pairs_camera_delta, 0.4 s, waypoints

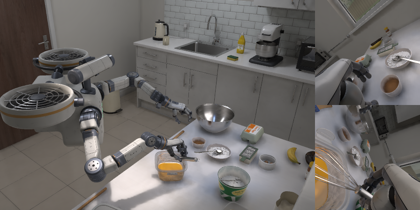R 119 255 1362, 53 81 24, 61 -56 56, 13, tips 15 31 124, 23 59 125, 5 61 125, -10 43 56, -22 42 51. L 159 93 1670, 36 87 33, -92 28 27, 48, tips 15 -15 124, 24 -78 125, 6 -78 125, -10 -41 66, -21 -39 59. Camera 975, 1 -90 -44

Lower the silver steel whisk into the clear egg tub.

R: position x=-11 y=+31 z=+26 rotation rx=-2.0 ry=+0.0 rz=-2.1 grip=-13 thumb thumb_x=+2 thumb_y=+29 thumb_z=-12 index index_x=-2 index_y=-15 index_z=-6 middle middle_x=+0 middle_y=-14 middle_z=-6 ring ring_x=+0 ring_y=+0 ring_z=+0 little little_x=+1 little_y=-1 little_z=+0 | L: position x=+0 y=+0 z=+0 grip=+1 thumb thumb_x=+0 thumb_y=+0 thumb_z=+0 index index_x=+0 index_y=+0 index_z=+0 middle middle_x=+0 middle_y=+0 middle_z=+0 ring ring_x=+0 ring_y=+0 ring_z=+0 little little_x=-1 little_y=+0 little_z=+0
